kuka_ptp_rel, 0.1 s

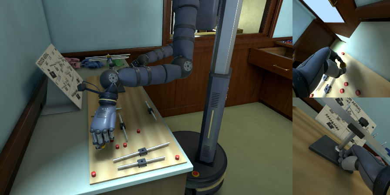R joints 16 -3 -55 67 -11 -23 28, 474 166 791, 26 24 -93, 71 60 36, 0, tips 34 68 99, 20 42 63, 5 40 64, -10 37 58, -22 37 54. L joints -11 25 55 81 -7 -73 56, 192 734 849, 0 0 -100, 27 -96 0, 8, tips 15 -31 124, 15 -64 126, 6 -44 68, -10 -40 60, -21 -40 54. Torso joints 825. Base. Camera -166 1140 1298, 37 -80 -46, -91 -42 -1

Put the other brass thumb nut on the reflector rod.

L: PTP_REL {A1 0.09, A2 -1.96, A3 -1.31, A4 4.26, A5 -0.53, A6 -2.09, A7 -0.17}
L: GRIP(0.0)
